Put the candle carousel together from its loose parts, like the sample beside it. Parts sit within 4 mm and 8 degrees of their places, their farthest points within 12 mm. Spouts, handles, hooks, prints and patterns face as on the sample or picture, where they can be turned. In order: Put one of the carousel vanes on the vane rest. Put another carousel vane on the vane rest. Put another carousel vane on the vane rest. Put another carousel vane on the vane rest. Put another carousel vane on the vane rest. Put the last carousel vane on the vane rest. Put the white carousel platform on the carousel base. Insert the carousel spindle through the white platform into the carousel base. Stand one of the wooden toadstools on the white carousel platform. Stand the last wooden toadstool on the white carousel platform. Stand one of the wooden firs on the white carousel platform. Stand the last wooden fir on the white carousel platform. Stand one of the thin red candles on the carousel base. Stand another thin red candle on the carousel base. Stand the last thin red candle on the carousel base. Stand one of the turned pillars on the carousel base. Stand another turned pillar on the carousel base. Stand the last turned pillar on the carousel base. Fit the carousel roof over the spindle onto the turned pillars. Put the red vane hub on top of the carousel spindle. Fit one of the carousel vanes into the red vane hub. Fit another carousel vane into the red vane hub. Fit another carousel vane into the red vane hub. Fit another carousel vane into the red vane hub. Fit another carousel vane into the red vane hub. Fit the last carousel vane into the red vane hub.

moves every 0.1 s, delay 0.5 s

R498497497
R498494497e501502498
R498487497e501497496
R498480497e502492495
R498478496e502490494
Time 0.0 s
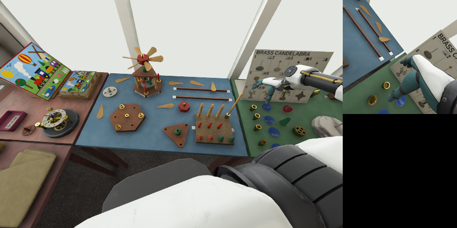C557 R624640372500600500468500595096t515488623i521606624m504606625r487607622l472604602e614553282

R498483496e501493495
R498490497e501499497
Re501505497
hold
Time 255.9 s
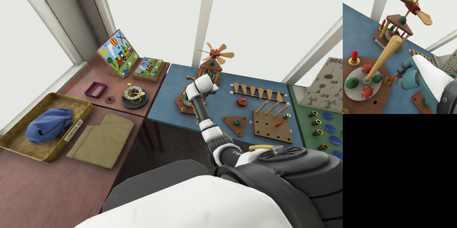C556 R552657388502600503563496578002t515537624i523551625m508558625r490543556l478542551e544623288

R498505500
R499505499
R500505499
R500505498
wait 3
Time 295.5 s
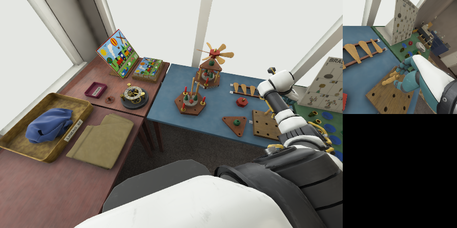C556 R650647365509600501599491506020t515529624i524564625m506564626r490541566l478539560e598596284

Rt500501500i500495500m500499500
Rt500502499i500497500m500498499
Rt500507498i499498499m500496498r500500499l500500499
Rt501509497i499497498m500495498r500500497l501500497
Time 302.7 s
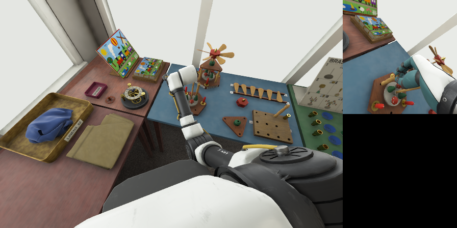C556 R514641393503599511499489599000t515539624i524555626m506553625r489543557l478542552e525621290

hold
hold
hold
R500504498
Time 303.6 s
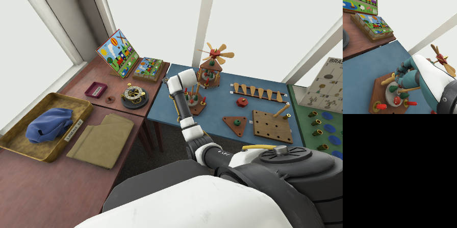C556 R514645393503599512499489599000t515539624i524555626m506553625r489543557l478542552e526622288

hold
Rt501509497
hold
hold
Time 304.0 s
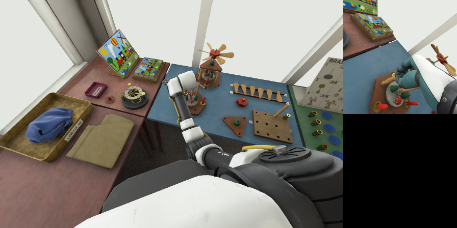C556 R514646394503599513499487599000t515539624i524554626m506553624r489543557l478542552e526623288

hold
R499511498
R499505499
R499498500t501506498i499496498m500499500
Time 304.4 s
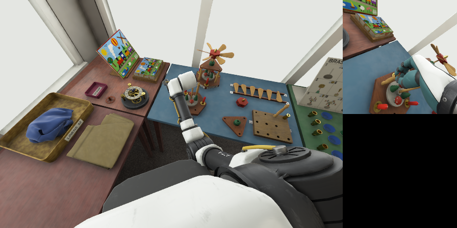C556 R514646394502599513499487599000t515541624i524555626m505551623r489543556l478541551e526623288

R499497500t500502500i500498500
Rt500499500i500501500m500501500
Rt500497500i500503500m500503500
Rt500495500i500506500m500505500
Rt500487500i500512500m500514501r500500502l500500503
Rt500490500i499511499m501516501r500498506l500499503
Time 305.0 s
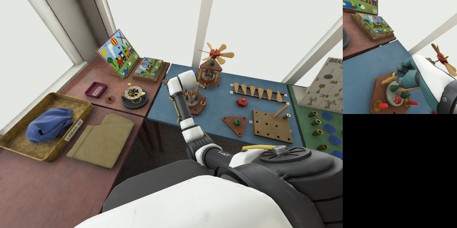C556 R514646393502599511499489599000t515541624i524555626m505551624r489543556l478541551e526622288

Ri499509499m501515501l501498506
Ri499504499m501510501r500499502
Rt500499501i500499500m500500501r500500502l500500503
R499497499i500496500m500495500r500500502l500500502
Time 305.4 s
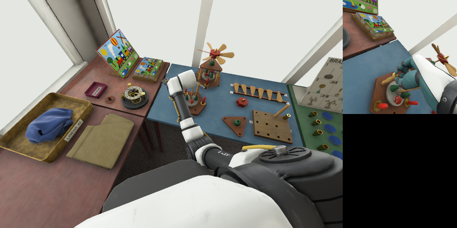C556 R514646393503599511499489599006t515537624i525560626m505555624r489543557l478541551e525622288

R499491499
R499484499r500500502
R499482499r500500502l501500501
R499485498
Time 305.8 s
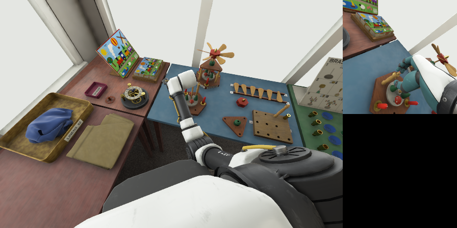C556 R514646393503599511499489599029t515528624i524571625m506572625r490541562l478540557e525622287

R500490498
R500495499
hold
R499499499
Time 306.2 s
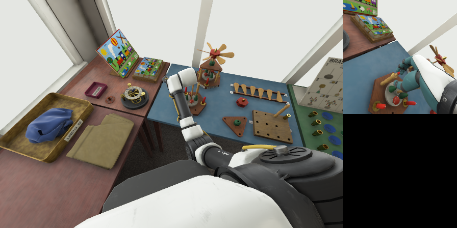C556 R514642393503599511499489599025t515527625i524567625m506567625r490541564l478539559e525622288

hold
hold
hold
R499499499
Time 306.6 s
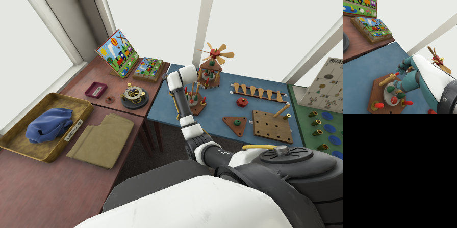C556 R514639393503599511499489599025t515527625i524567625m506567625r490541566l479539559e525621289

hold
hold
hold
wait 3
R499495502499499501500
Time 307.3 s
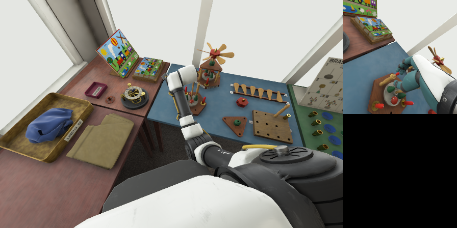C556 R514639393503599511499489599025t515527625i524567625m506567625r490541566l479539559e525621289

R499492505498499502500
R500492506498500502500
R500494504499500502500
R500496501
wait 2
R499498499
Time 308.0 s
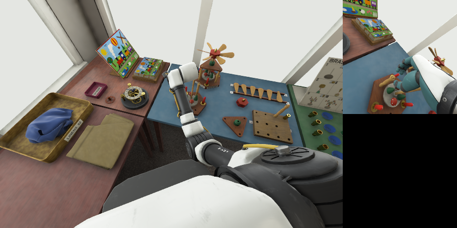C556 R514638395500600509498491600025t515527625i524567625m506567625r490541566l479539559e525620293

hold
hold
hold
hold
hold
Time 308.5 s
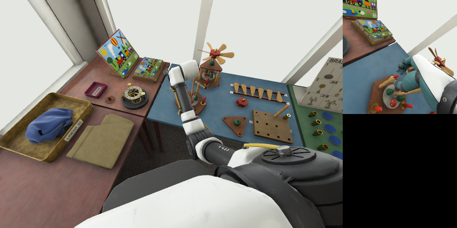C556 R514637396499600509498491600025t515527625i524567625m506567625r490541566l479539559e526619293

hold
R500508499
R500518499
R500521498
R499517498
R499509499
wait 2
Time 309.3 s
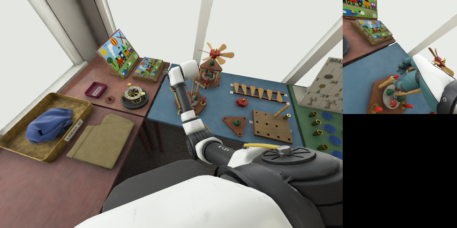C556 R514638396499600509498491600025t515527625i524567625m506567625r490541566l479539559e526619293

Rt500506499i500496500m500495500
hold
Rt500505500i500496500m500495500
Rt500504500i500496500m500495500
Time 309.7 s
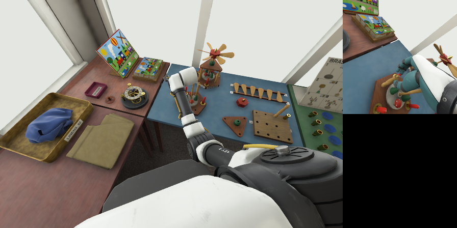C556 R514646396499600509498491600025t515527625i524567625m506567625r490541566l479539559e526621291

Rt500503500i500496500m500495500
Rt500504500i500496500m500495500
Rt500504500i500496500m500495500
Rt500499500i500496500m500500499
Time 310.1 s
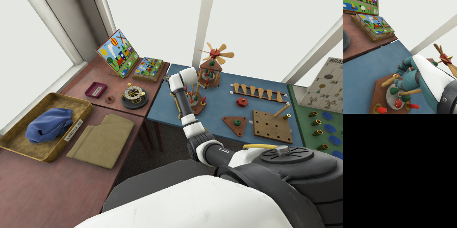C556 R514646396499600509498491600016t515532624i524563625m506562625r490541566l479539559e527621291

Ri500496500m500500499
Ri500495500
Ri500495500
Rt500502500i500499500
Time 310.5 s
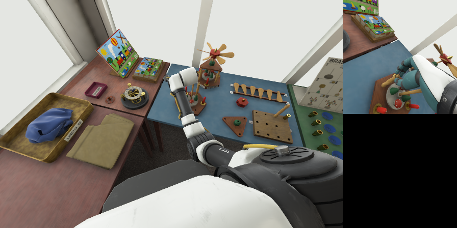C556 R514646396499600509498491600008t515535625i524558625m506558626r490541566l479539559e527621291

Rt501507498i499499499m500498499r500500499l500500499
Ri499500499r500500497l500500497
Ri499499499
R500498495i500498499r500500497
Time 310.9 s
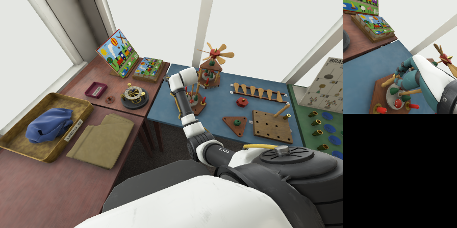C556 R514646396499600509498491600007t515533625i524554626m506558625r490541566l479539559e527621291

R500499493t501505499m500497499r500500497l501501498
R500500493l501501498
R500502495i499498499r500501497l501501498
Ri499497499m499496498l500500498
